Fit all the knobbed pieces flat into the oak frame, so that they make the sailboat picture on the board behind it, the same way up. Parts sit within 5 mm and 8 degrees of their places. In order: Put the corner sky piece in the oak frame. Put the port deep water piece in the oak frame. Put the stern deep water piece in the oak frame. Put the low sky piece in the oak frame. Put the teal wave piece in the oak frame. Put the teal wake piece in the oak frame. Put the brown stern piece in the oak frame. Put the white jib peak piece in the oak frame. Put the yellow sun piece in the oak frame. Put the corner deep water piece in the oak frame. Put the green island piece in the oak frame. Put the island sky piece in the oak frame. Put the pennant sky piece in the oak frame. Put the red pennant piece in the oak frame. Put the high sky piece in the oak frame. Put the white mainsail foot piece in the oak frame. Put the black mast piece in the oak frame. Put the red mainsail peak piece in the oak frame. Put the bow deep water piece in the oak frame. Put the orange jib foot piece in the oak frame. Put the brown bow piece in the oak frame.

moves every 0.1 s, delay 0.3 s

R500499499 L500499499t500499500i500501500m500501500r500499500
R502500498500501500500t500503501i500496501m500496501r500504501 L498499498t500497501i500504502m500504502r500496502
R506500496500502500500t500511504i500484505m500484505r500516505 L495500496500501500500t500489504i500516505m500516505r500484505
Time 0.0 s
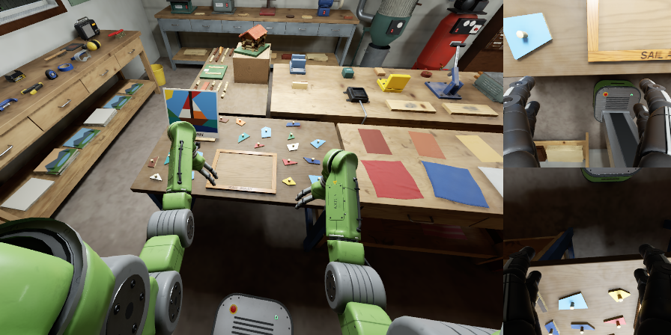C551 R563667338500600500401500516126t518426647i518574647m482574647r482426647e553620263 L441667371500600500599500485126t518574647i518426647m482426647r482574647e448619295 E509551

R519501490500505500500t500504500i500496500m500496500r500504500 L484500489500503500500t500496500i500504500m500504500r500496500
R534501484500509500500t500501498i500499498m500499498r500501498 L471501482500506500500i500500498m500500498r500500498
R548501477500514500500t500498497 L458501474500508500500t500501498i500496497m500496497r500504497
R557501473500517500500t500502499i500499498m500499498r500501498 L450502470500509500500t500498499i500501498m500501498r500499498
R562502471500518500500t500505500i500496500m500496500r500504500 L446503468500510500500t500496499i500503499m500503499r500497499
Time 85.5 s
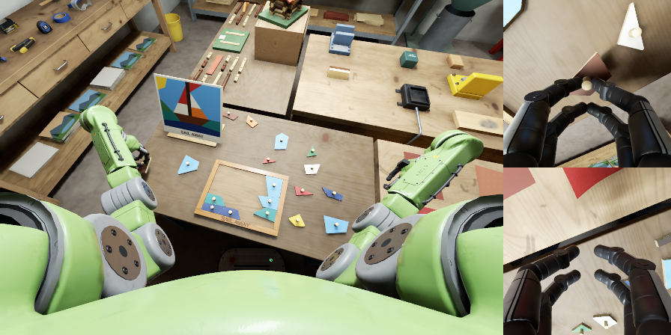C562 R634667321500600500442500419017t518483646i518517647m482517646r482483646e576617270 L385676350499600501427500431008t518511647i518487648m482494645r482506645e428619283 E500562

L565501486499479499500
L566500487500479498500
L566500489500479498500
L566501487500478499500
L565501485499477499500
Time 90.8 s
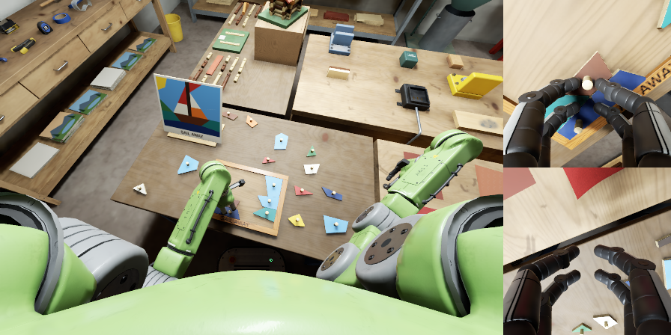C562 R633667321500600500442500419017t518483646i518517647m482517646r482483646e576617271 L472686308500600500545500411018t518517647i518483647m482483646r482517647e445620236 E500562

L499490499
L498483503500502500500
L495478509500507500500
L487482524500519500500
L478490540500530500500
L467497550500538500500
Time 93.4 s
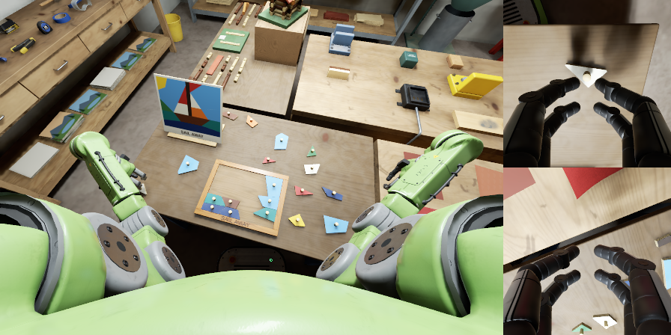C562 R634667321500600500442500419017t518483646i518517647m482517646r482483646e576617270 L379679330500600500404500529018t518517647i518483647m482483646r482517647e428627272 E500562

hold
L500507499
L500515500
L500518500
L500517500t500497500i500503500m500502500r500497500
L500512499t500496499i500505499m500504499r500495499
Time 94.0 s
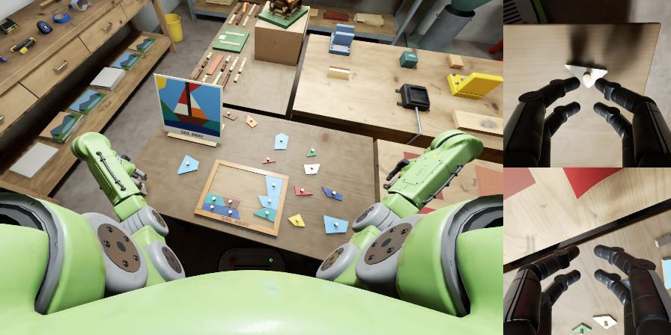C562 R634667321500600500442500419017t518483646i518517647m482517646r482483646e576617271 L379682330500600500404500529018t518517647i518483647m482483646r482517647e428628272 E500562

L500507499t500498500i500502500m500502500r500498500
hold
hold
hold
Lt500494500i500505500m500504500r500495500
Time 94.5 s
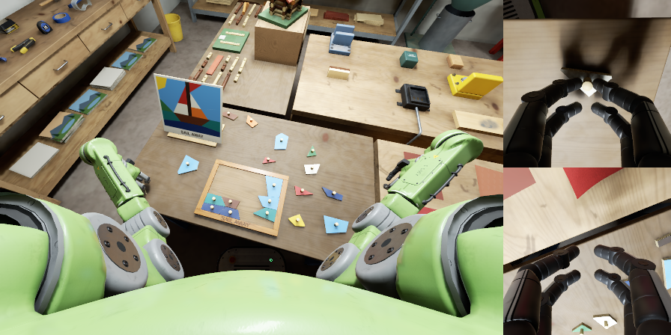C562 R634667321500600500442500419017t518483646i518517647m482517646r482483646e576617270 L379688330500600500404500529012t518514647i518486647m482486646r482514646e428629271 E500562

hold
Lt500499500i500501500m500505500r500495500
Lm500505500r500495500
Lt500500499m500505500r500495500
Lm500505500r500495500
Lt500496499i500505498m500502499r500498499
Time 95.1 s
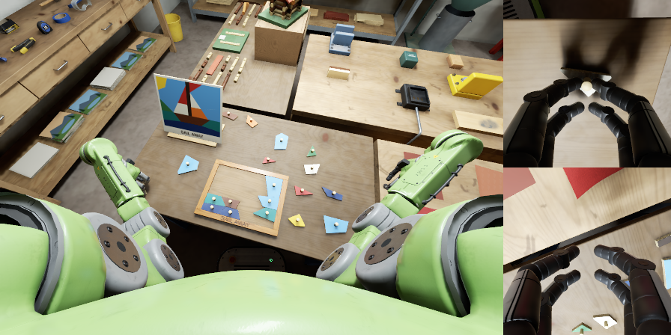C562 R634667321500600500442500419017t518483646i518517647m482517646r482483646e576617270 L379688330500600500404500529010t518513648i518486647m482491646r482509647e428629271 E500562

Lt500492497i500510496m500506496r500493496
hold
Li500510497m500506497
hold
hold
L500493499
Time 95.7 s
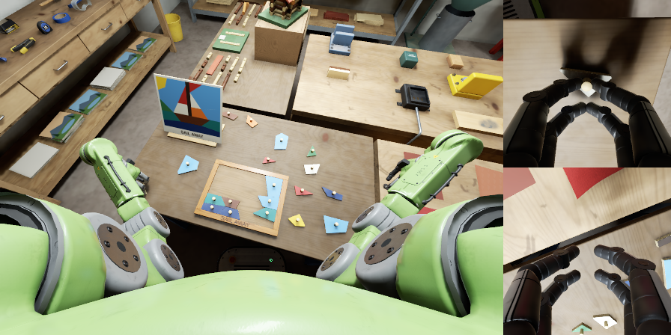C562 R634667321500600500442500419017t518483646i518517647m482517646r482483646e576617270 L379688330500600500404500529008t518511647i518487647m482493646r482505646e428629271 E500562

L500486499
L503476500500498500500
L509470501500494500500
L523476504500486500500
L537486507500477500500
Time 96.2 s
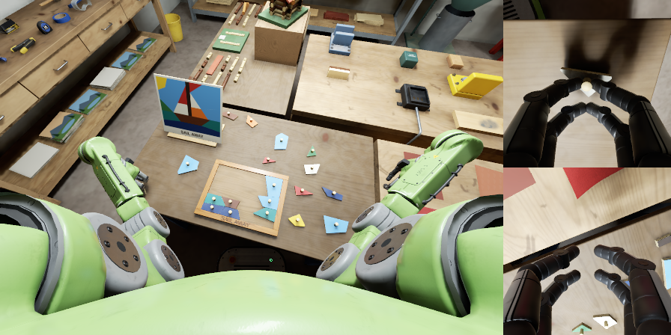C562 R634667321500600500442500419017t518483646i518517647m482517646r482483646e577617270 L379684330500600500404500529008t518511647i518487647m482493646r482505646e429628271 E500562

L549495508500469499500
L556498509500465499500
L560500508500462499500
L561500505500462499500
L561501502500462499500
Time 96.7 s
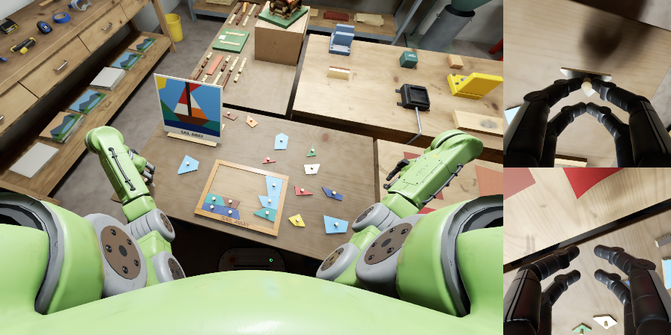C562 R634667321500600500442500419017t518483646i518517647m482517646r482483646e576617270 L396676334499600501400499492008t518511647i518487647m482493646r482505646e437625268 E500562

L562500500500461498500
L562500498500461498500
L562500495500462498500
L563501492500462499500
L564501489500461499500
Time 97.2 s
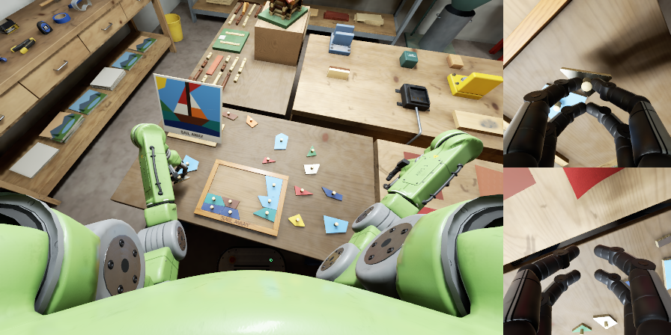C562 R634667321500600500442500419017t518483646i518517647m482517646r482483646e576617270 L428675336499600500428500431008t518511647i518487647m482493646r482505646e446622260 E500562

L564501486500462498500
L564500485500462498500
L565500483500462499500
L565500482500462499500
L560503482500466498500
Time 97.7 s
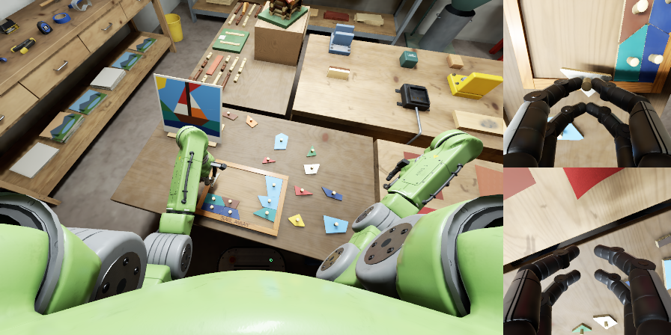C562 R633667321500600500442500419017t518483646i518517647m482517646r482483646e576617271 L461676331499600500488500401008t518511647i518487647m482493646r482505646e451617255 E500562

L551504485500471498500
L533505490500481499500
L518505494500490499500
L507504497500496498500
hold
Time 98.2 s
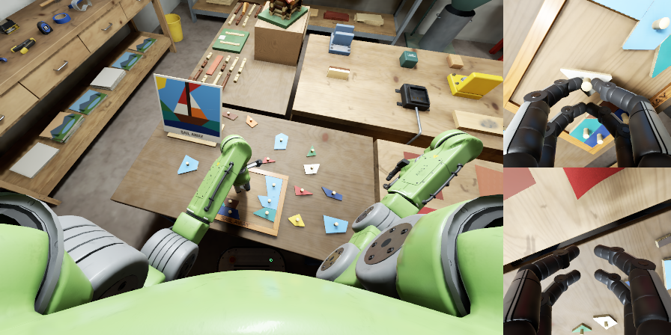C562 R633667321500600500442500419017t518483646i518517647m482517646r482483646e576617271 L491677324499600500545501411008t518511647i518487647m482493646r482505646e454614256 E500562

hold
hold
L499505499
L499511499500499500500
L499514499
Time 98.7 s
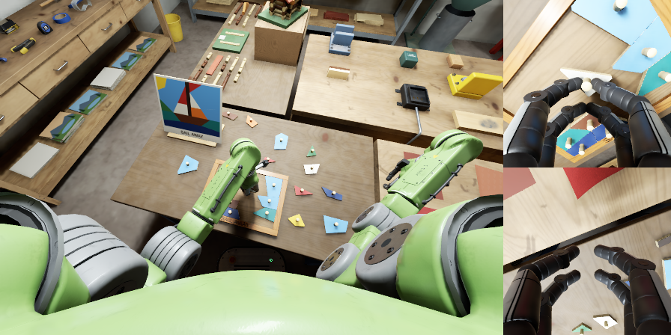C562 R633667321500600500442500419017t518483646i518517647m482517646r482483646e576617271 L494678323500600500550500414008t518511647i518487647m482493646r482505646e455614256 E500562

L499514499
L499512499
L499508499
L499504499
L499502499
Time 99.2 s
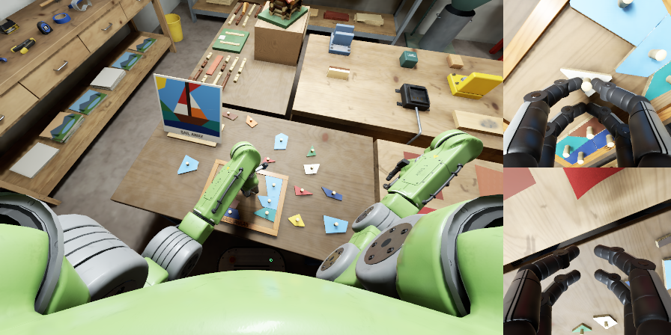C562 R633667321500600500442500419017t518483646i518517647m482517646r482483646e576617271 L494684323500600500551500414008t518511647i518487647m482493646r482505646e455616256 E500562

hold
hold
hold
Lt500497499i500505498m500503499r500497499
Lt500501500i500501500m500501500r500499500
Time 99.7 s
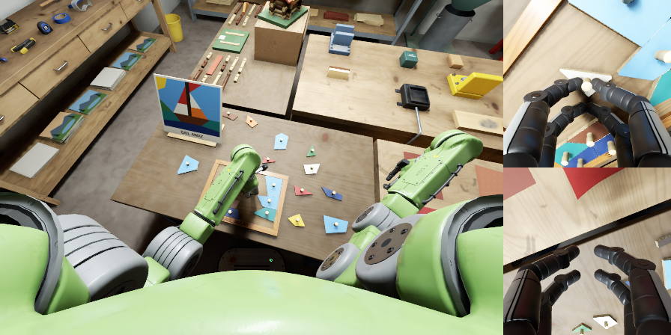C562 R633667321500600500442500419017t518483646i518517647m482517646r482483646e576617271 L494686323500600500551500414008t518511647i518487647m482493646r482505646e455617256 E500562

Li500499500m500499500r500501500
Lt500501500i500498500m500498500r500502500
Lt500502500i500497500m500498500r500502500
Lt500503500i500497500m500497500r500503500
Lt500504499i500496499m500493500r500508500
Li500498499r500508500
Lt500501500
Lm500497500r500504500
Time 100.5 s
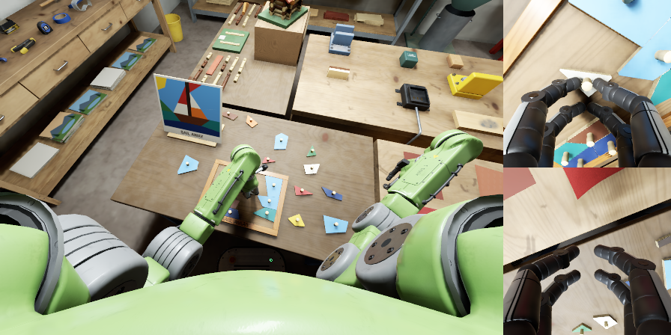C562 R633667321500600500442500419017t518483646i518517647m482517646r482483646e576617271 L494686323500600500551500414016t518515647i518484647m482490646r482509646e455617256 E500562

Li500501500
hold
Lm500500501
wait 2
L499495499
L500490498
L503482496500502500500
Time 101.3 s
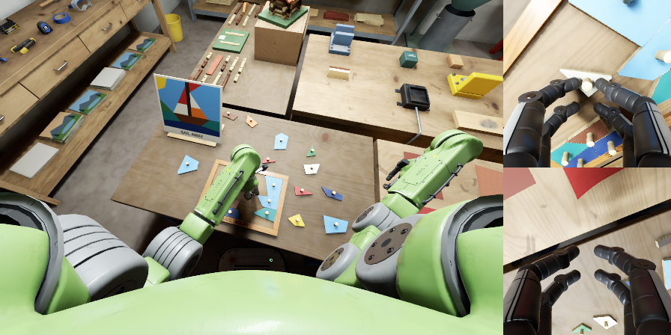C562 R633667321500600500442500419017t518483646i518517647m482517646r482483646e576617271 L494686323500600500551500414018t518517647i518483646m482483647r482517646e455617256 E500562

L507478493500504500500e501496499
Re500500500 L520482485500510500500e503502498
L534490476500516500500
L547496468500521500500
L554498464500525500500
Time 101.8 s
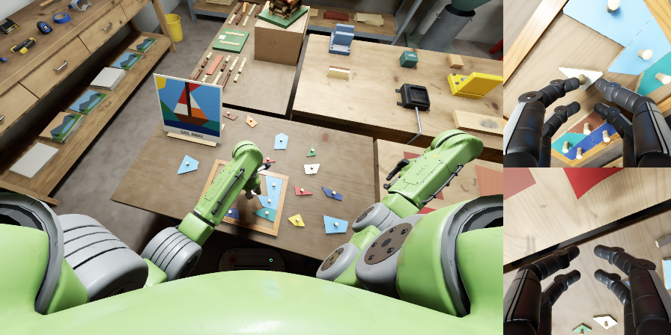C562 R633666321500600500442500419017t518483646i518517647m482517646r482483646e576616271 L498678320500600500545500411018t518517647i518483646m482483647r482517646e455615255 E500562

L557500462499526500500
L557500462499526500500
L551502465499523499500
L543503471500520499500
L529505480500514499500
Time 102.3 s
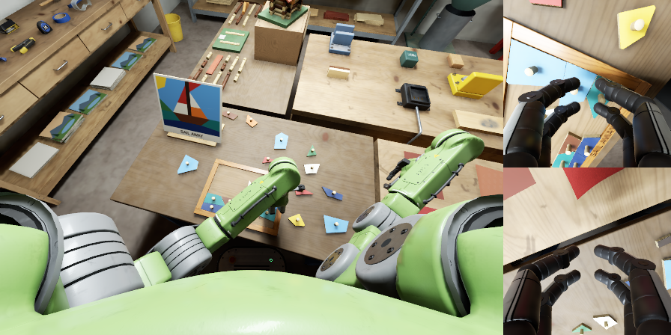C562 R633666321500600500442500419017t518483646i518517647m482517646r482483646e576616271 L526676302499600501503501400018t518517647i518483646m482483647r482517646e463614257 E500562

L515505489499507499500
L505503495499502499500
hold
hold
hold
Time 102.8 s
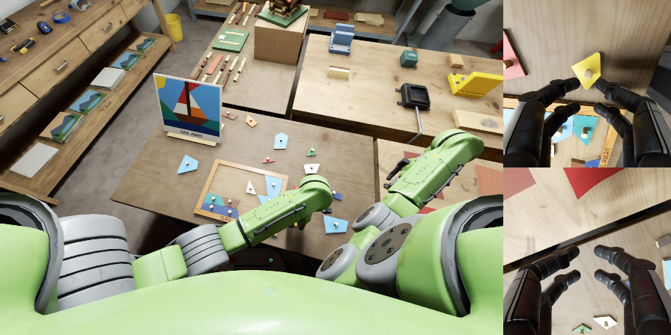C562 R633666321500600500442500419017t518483646i518517647m482517646r482483646e576616271 L539679293499600500482500402018t518517647i518483646m482483647r482517646e471614258 E500562

L499507499
L498514499
L498518499
L499516499t500497500i500502501m500502500r500498501
L499512499t500497499i500503499m500504498r500497499
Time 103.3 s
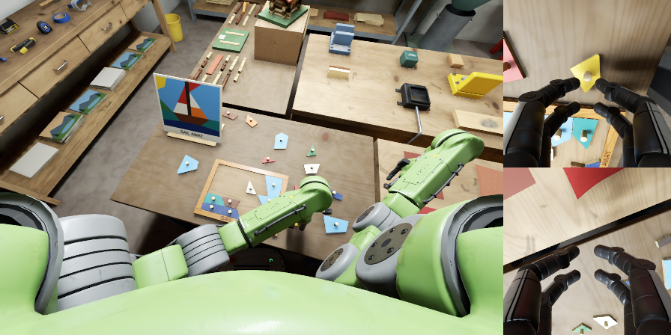C562 R633666321500600500442500419017t518483646i518517647m482517646r482483646e576616271 L539682293500600500482500402018t518517647i518483646m482483647r482517646e471615258 E500562

L499506499t500494498i500508497m500509497r500493498
L499502499t500499500i500502500m500502500r500499500
Lm500498501
Lt500497499i500504499m500502499r500497499
Lt500496498i500506497m500504498r500495498
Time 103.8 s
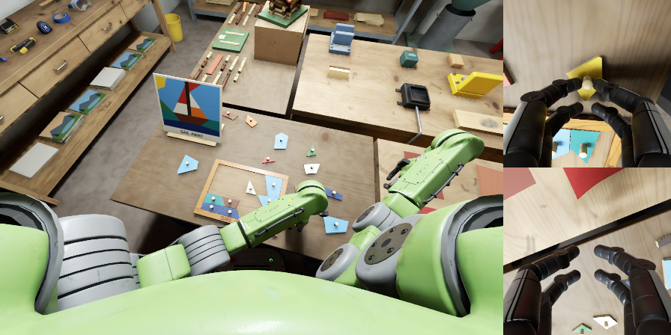C562 R633666321500600500442500419017t518483646i518517647m482517646r482483646e576616271 L539687293500600500482500402012t518514647i518486647m482488646r482514646e471617258 E500562

Lt500495498i500507497m500506498r500494498
hold
hold
L499494499
L498486499
L495475501500499500500
